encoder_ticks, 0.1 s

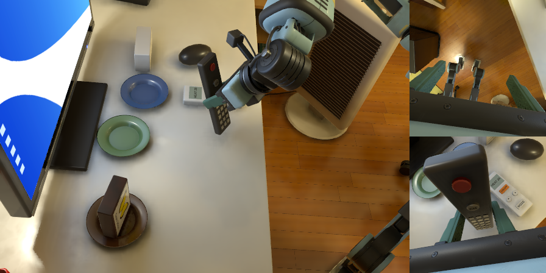R joints 61 110 -40 133 61 -86 115, 344 -574 126, 9 -59 -80, -97 -22 5, 47. L joints 147 8 -83 92 -67 98 -93, 431 -34 287, 0 0 -100, 0 -100 0, 110. Torso joints 290. Camera 812 -190 764, -46 -40 -79, -73 68 9
2739,3296,1592,3556,2746,1073,3354,47,3725,2135,1099,3093,1290,3167,993,110,290

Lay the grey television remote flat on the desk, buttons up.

2762,3313,1570,3499,2856,1151,3246,37,3725,2135,1099,3093,1290,3167,993,110,290
